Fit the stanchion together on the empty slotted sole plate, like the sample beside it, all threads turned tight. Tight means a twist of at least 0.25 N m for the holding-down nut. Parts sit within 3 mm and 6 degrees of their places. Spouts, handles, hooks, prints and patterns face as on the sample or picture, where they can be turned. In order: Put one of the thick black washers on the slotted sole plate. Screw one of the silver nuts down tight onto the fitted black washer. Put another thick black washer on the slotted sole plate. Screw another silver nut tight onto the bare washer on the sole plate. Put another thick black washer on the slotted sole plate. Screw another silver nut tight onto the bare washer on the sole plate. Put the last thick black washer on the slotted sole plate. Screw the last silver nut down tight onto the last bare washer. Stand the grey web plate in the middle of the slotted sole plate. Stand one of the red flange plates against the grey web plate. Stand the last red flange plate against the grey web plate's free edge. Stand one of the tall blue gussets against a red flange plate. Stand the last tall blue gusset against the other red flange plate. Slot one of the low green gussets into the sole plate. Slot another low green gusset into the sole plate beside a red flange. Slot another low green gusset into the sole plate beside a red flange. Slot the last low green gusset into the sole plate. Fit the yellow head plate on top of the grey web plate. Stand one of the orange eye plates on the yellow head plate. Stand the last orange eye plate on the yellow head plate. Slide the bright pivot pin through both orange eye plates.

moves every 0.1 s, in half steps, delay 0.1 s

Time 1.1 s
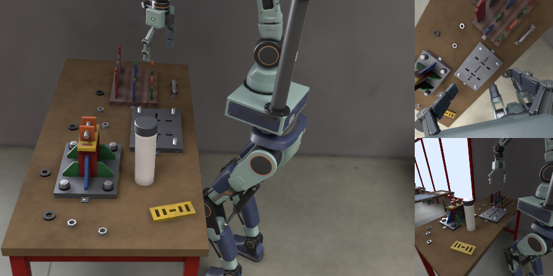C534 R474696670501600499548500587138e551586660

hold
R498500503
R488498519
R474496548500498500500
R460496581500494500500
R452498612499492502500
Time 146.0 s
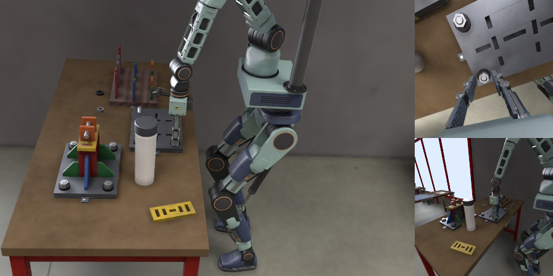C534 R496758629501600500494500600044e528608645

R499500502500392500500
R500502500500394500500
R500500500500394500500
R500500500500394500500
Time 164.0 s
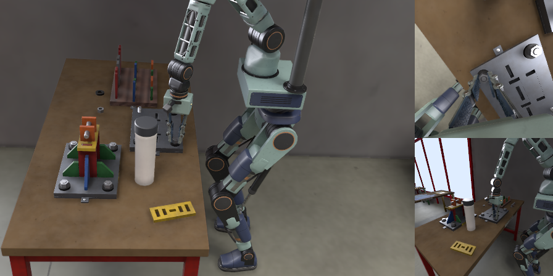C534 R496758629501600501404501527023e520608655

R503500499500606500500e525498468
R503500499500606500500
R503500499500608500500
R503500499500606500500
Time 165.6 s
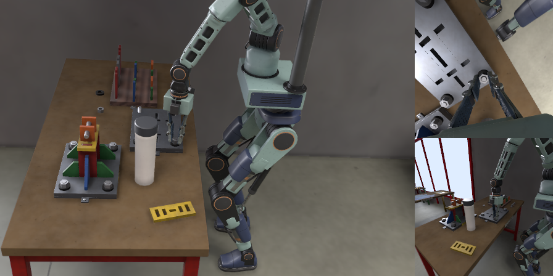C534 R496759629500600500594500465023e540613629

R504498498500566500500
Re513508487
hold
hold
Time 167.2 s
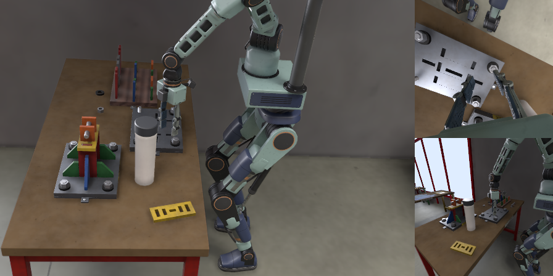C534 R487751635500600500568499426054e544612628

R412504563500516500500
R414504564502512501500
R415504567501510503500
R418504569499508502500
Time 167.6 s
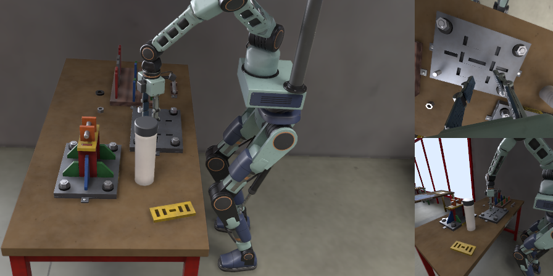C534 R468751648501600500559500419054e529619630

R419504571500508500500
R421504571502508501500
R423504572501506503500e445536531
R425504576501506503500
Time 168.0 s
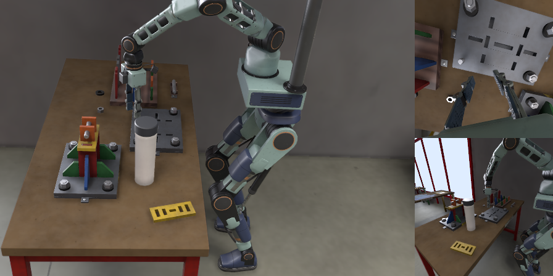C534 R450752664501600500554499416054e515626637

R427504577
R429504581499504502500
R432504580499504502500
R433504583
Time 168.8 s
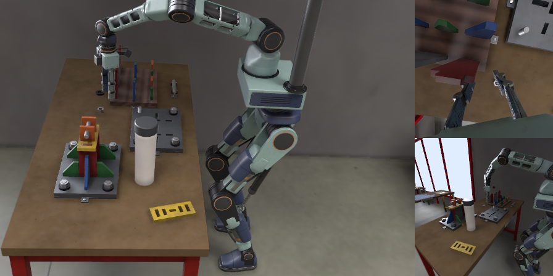C534 R421754699501600500548499413054e492644661

R445510586501506503500
R453516577501508503500
R462520563501508503500
R476522537499506502500
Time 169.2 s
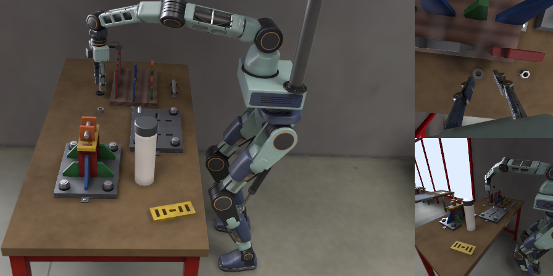C534 R410757717501600500543500410054e484657679

R490520515
hold
R498502499
hold
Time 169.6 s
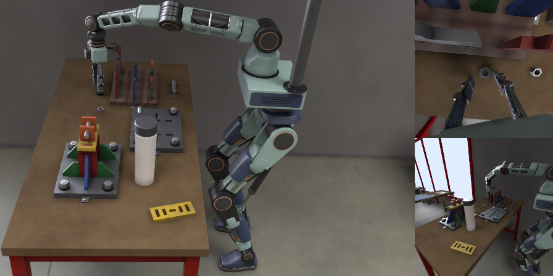C534 R407760720500600500542499409054e483663686

R500500500
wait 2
R507512497500520500500
R513524494502536501500e499506476
R510528495502526501500e500510478
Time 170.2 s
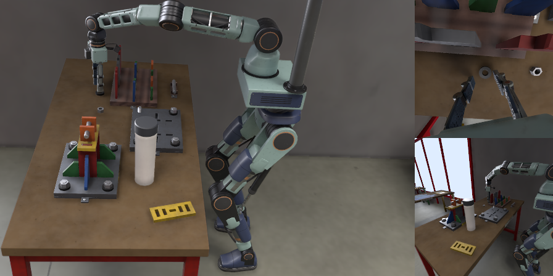C534 R408761720500600500537500407054e483663685

R504524498500508500500e498516496
R502520501
R500512500500500500474
hold
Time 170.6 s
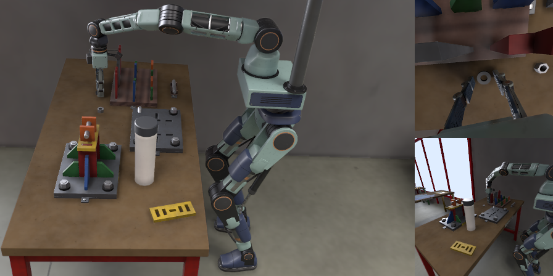C534 R409767720500600500525500403054e483665682

hold
hold
hold
hold
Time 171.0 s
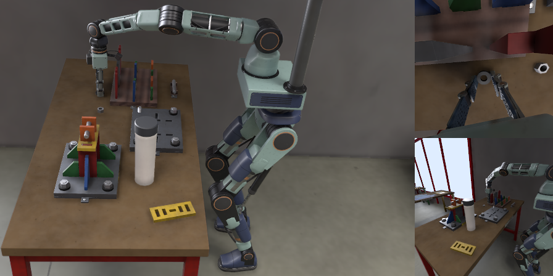C534 R409767719500600500525500403037e483665682

hold
hold
hold
hold
R500486496
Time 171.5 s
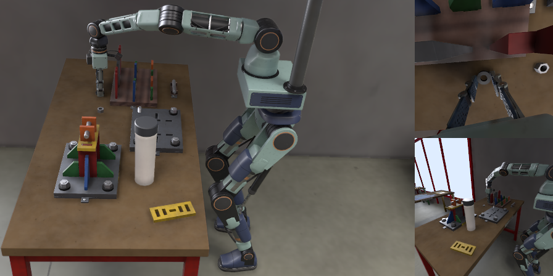C534 R409767719500600500525500403036e483665682

R501468487500496500500
R506448461500482500500
R513442439500466500500
R525452424501448498500
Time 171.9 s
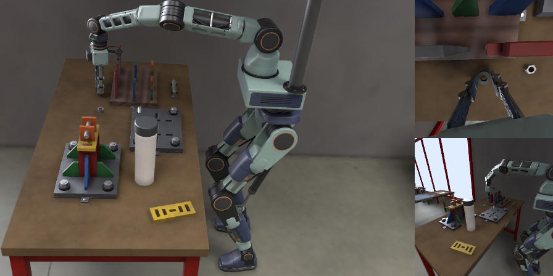C534 R410759714499600500534500406036e484660679

R540468423501432498500
R551480428499424497500
R558486435499420497500
R565492447499420497500e536438462
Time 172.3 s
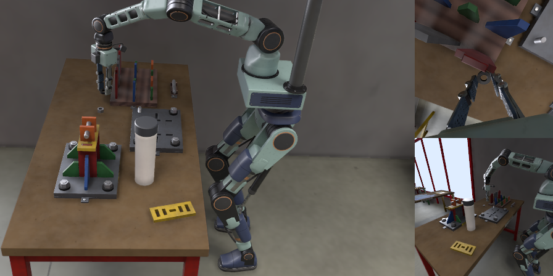C534 R419753698499600500576501435036e490645666

R571494453499418497500e539438468
R575492457499420497500
R579494462499422497500
R584494466498428499500
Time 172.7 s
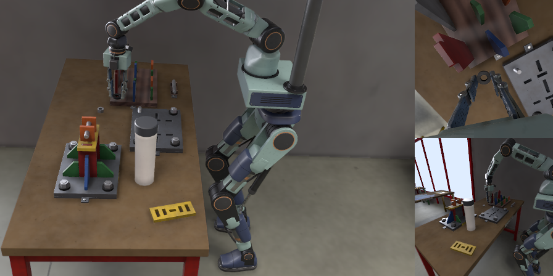C534 R435751688500600500599500489036e498631659

R586496469500438500500
R583498475501454498500
R568502482499470497500
R543508489499486497500
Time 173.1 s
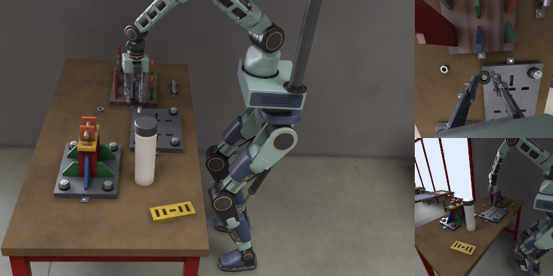C534 R453751682500600500595500530036e508617659

R519512496
R507508497501500498500
hold
R499498502500500500500
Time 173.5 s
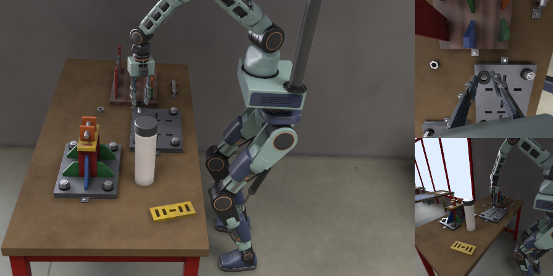C534 R457752681501600500594499534036e510616659

hold
hold
hold
R499504497
R499510494497500501500
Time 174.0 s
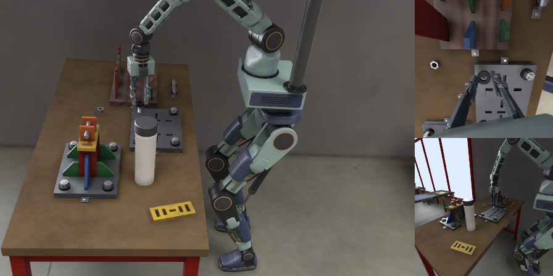C534 R457752681501600500594499534036e510616659

R499512497
R500512500
R500518500
R500524500
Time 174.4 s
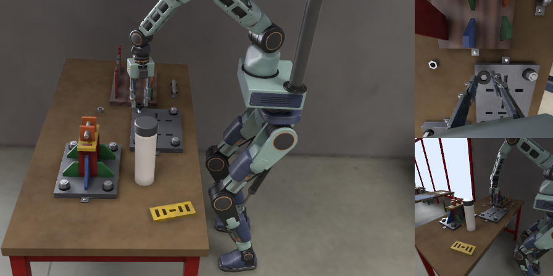C534 R457755680501600499594500534036e508617660

R500528500
R500526500
R500516500
hold
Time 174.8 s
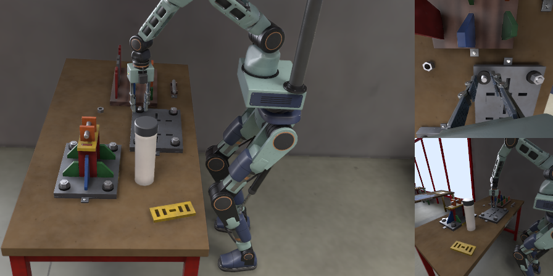C534 R457760680501600499594500534036e505620660

hold
R500500500500500500515
hold
hold
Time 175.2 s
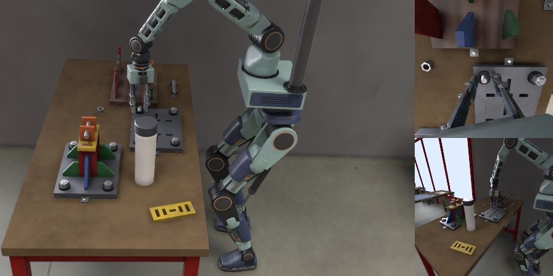C534 R457761680501600499594500534039e505620660

hold
R500496500
R500478500
R497458501500498500490
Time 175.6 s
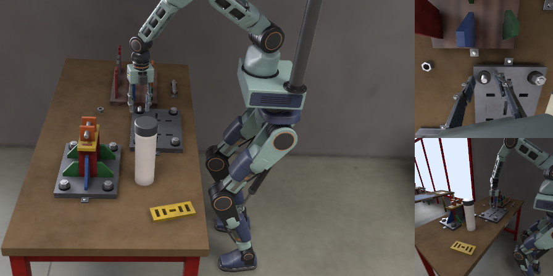C534 R457760680501600499594500534051e505620660

R483454501500488500500
R466462502500476500500
R452480505503454499500
R447496504503432499500e476520515
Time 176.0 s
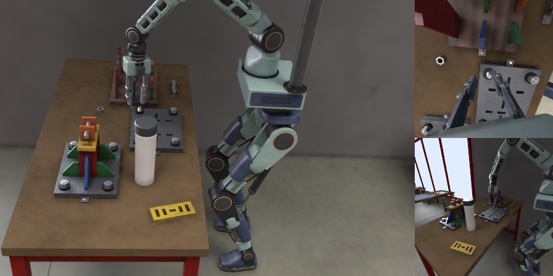C534 R452751681500600499589500546041e508617661

R446504503500420500500e472524522
R447506504500414500500
R452508505500414500500
R452508505499414502500
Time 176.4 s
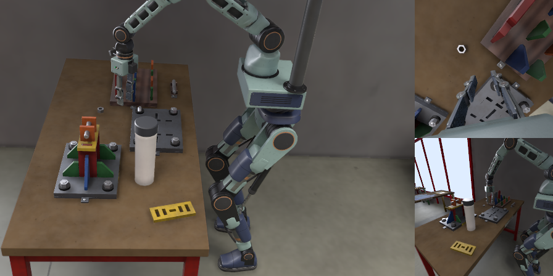C534 R440752682501600500546499589041e502621665

R450508504499412502500
R450508504501412503500
R450508504501414503500
R448510503500418500500
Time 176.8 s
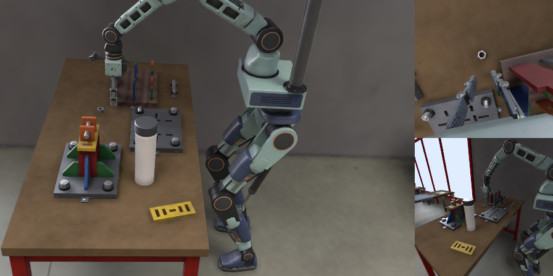C534 R430754682501600500483500598041e497627673

R440514504500428500500
R437518505499444502500
R456518505499468502500
R480516501
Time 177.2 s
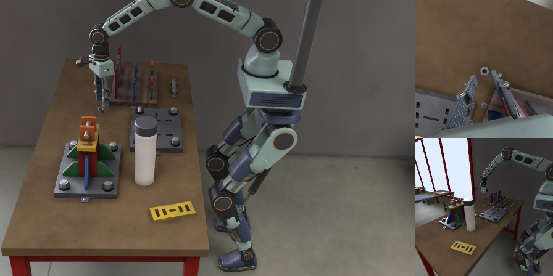C534 R417757683501600500438501579041e490637680

R494510498
hold
hold
hold
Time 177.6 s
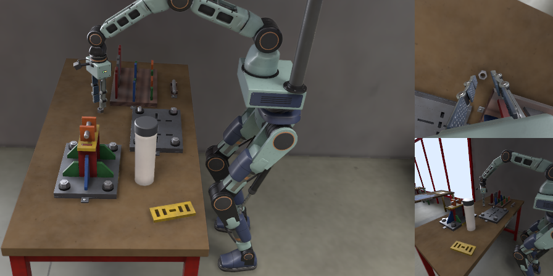C534 R415759683500600500437501578041e489641680

hold
R503510499500498500500
R506522499500496500500
R504534498500496500500
R501536498
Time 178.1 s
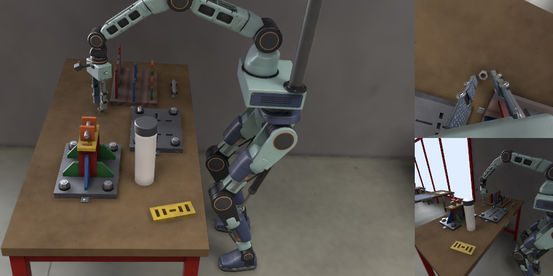C534 R416761683500600500436501577041e489642680

R500526500
R500512500
hold
hold
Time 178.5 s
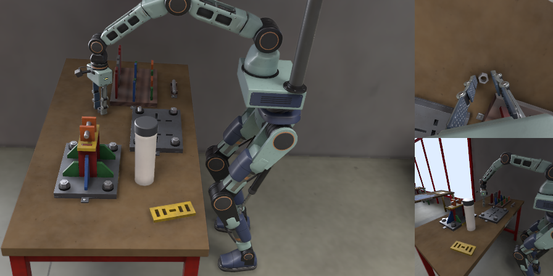C534 R416767683500600500435501576041e487645681

R500500500500500500473
hold
hold
hold
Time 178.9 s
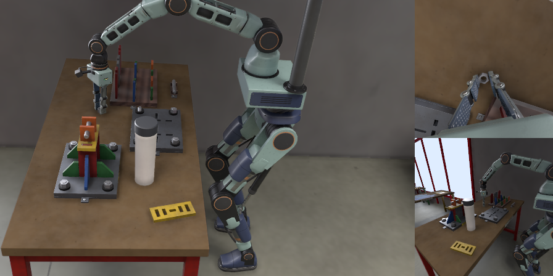C534 R416767683500600500435501576023e487645681

hold
hold
hold
hold
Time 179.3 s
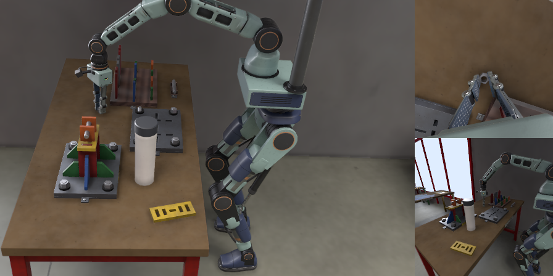C534 R416767683500600500435500576023e487645681

R503482499
R510466499500496500500
R530462498502474501500
R550470496500448500500
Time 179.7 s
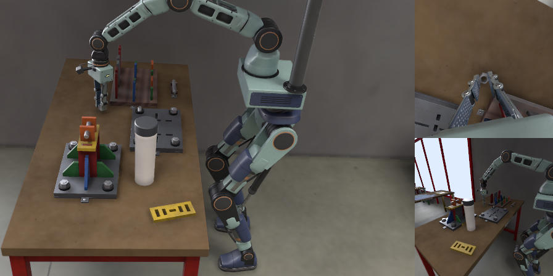C534 R418762683500600500433500574023e489642681

R554474497501428498500
R549476498501416498500
R544480497501412498500e523460524
R543482499499410497500e522464526
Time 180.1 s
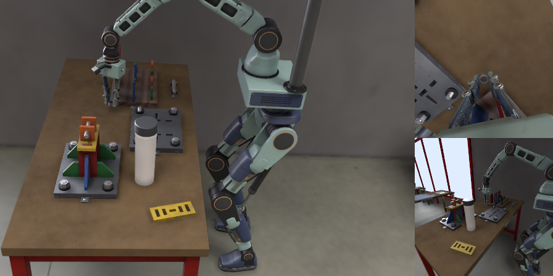C534 R429757682499600500404499527023e494629684

R544482497499410497500
R544482497501410498500
R544484497500410500500
R543486496498410499500
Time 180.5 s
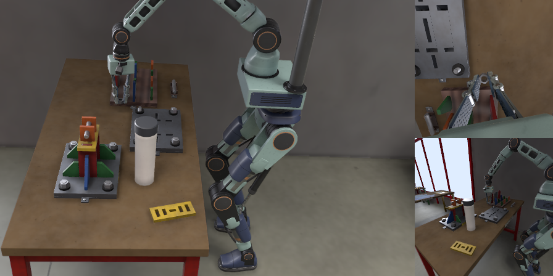C534 R439753682500600500408500461023e499621690

R543486499499412497500
R546488499501416498500
R557494496501422498500
R562500497501434498500
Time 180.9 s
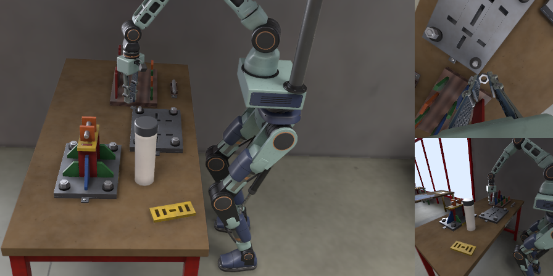C534 R449750681500600500451500413023e504615697

R544510497498460499500
R523516498
hold
hold
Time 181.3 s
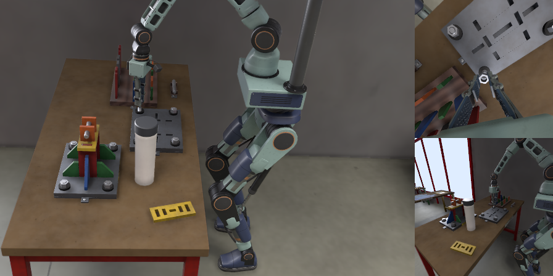C534 R457752680501600499473499404023e507613700

hold
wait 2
R502506497
R502512494502500501500
R500514496
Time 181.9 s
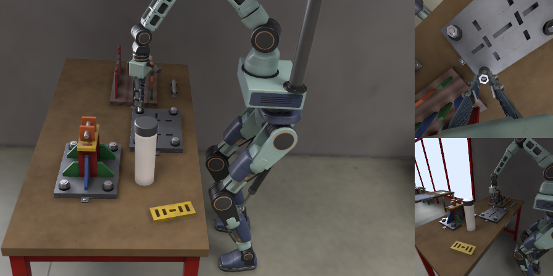C534 R457753680501600499473499404023e507613700

R499512497
R500516500
R500518500
R500512500
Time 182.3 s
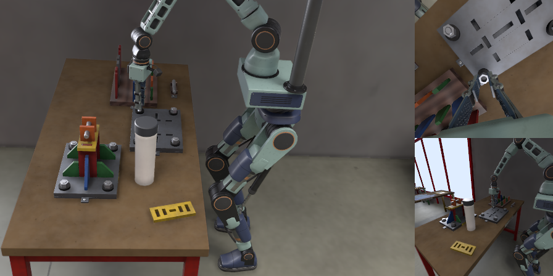C534 R457756680500600500473500404023e505615698

hold
hold
R498502499
R498504499
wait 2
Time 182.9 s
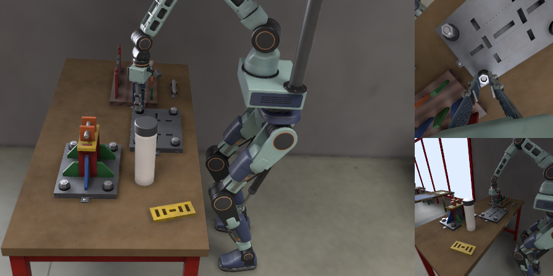C534 R457757680501600500473500404023e504616699

R498504499499544502500
R498504499499590502500
R498504499500610500500e501494451
R498504499500612500500
